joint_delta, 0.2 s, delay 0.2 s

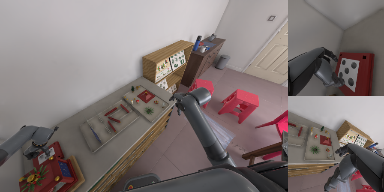R joints -6 26 -4 134 17 -86 18, 474 -290 304, 0 0 -100, 100 0 0, 96, tips 17 -13 122, 29 106 124, 6 107 125, -18 107 121. L joints 21 61 -39 54 -149 75 -94, 405 627 75, -34 7 -94, -5 -100 -6, 39, tips 17 -8 124, 27 -84 125, 6 -44 75, -13 -40 67. Torso joints 832. Base. Camera 129 -15 808, 68 -13 -72, -18 -98 0

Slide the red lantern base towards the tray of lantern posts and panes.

R500500501501500499500500 L543462417413523441516501t500500500i500501500m500500500r500500501 B500500500
